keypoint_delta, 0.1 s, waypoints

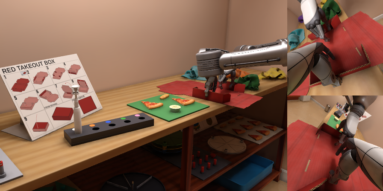R 484 443 1593, -5 100 -3, -86 -6 -50, 37, tips 13 14 127, 16 87 129, 6 47 80, -11 44 72. L 368 455 1490, -11 98 -16, -54 -20 -82, 44, tips 12 -9 132, 16 -92 134, 7 -47 80, -11 -43 71. Base. Camera 1360, 0 30 96, 100 0 0

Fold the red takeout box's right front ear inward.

R482486517506499504498500500t500499500m500500500r500500499 L499517503493493485500502497t501497500i496478497m500500500r500500500 B500500500
